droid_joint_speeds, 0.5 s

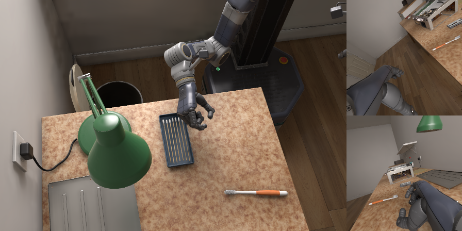R joints 58 26 -5 101 62 -74 11, 502 -431 847, 66 56 -50, 74 -60 30, 17, tips 17 25 106, 17 70 107, 6 44 74, -10 40 66, -21 39 60. L joints 6 111 -68 86 72 -108 78, 468 -30 985, 0 0 -100, -100 -8 0, 96, tips 15 12 123, 21 -106 124, 4 -106 125, -13 -107 122, -28 -104 102. Torso joints 367. Camera 935 -647 1810, -44 11 -89, 17 98 3

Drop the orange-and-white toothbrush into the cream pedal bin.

[-0.41, 0.62, -0.24, -0.72, -0.14, 0.01, 0.07, 0.82, 0.000, 0.000, 0.000, 0.000, 0.000, 0.000, 0.000, 0.000, 0.000, 0.000, 0.000, 0.000, 0.000, 0.000, 0.000, 0.00, 0.00, 0.00, 0.00, 0.00, 0.00, 0.00, 0.00, 0.000, 0.000, 0.000, 0.000, 0.000, 0.000, 0.000, 0.000, 0.000, 0.000, 0.000, 0.000, 0.000, 0.000, 0.000, 0.000]
